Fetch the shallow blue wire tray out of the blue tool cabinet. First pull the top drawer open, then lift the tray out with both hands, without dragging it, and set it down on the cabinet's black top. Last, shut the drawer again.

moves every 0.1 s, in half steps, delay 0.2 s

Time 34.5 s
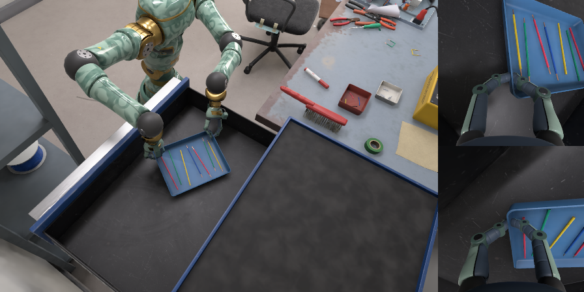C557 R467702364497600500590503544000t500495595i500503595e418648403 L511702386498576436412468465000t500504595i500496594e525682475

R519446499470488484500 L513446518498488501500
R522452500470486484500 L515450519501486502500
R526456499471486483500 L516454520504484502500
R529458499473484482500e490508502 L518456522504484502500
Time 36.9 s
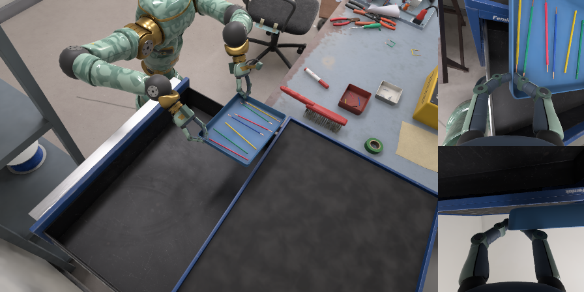C557 R504664356568550447561500579000t500496595i500503596e416647405 L534664395527576442437468429000t500505595i500497594e527658478

R573492471t500510495i500482490 L567496478477500474500t500490495i500510495e503520498
R576494469500498500500t500508496i500484492 L569498477475502474500t500491496i500508497
R575496472498496501500t500508496i500485492 L568500479475502474500t500491496i500506497
R571500475t500507497i500486493 L562504481476502473500t500492496i500505498
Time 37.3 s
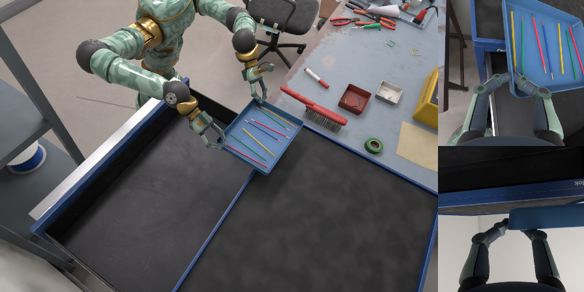C557 R517663351569551448560500580000t500495596i500504597e431640403 L546663390538562431432469434000t500506596i500497595e529660479

R563506478500498500500i500487494 L556508483479504473500
R553514482502498503500t500507497i500488494 L550514485487504485500t500493496i500505498
R543522485503498505500 L541520489494502499500t500493497
R530526491503498505500t500506497i500490495 L525526495500502507500i500505498
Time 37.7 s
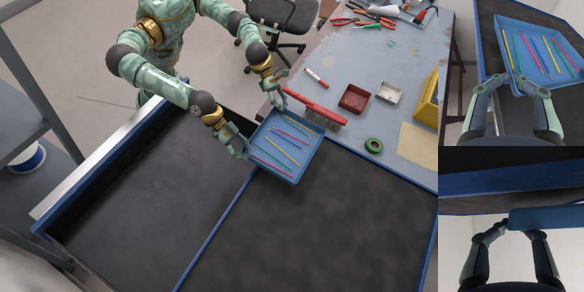C557 R533664344569551450559500581000t500494596i500504597e449642402 L560664385547541422425472441000t500506596i500496595e530664479

R518526497503498505500t500505498i500492496 L511528502502502506500t500494497
R507520503t500504498 L503522508t500493497i500505498e471498483
R501514504i500493497 L501516509t500494497
R498506504t500505498
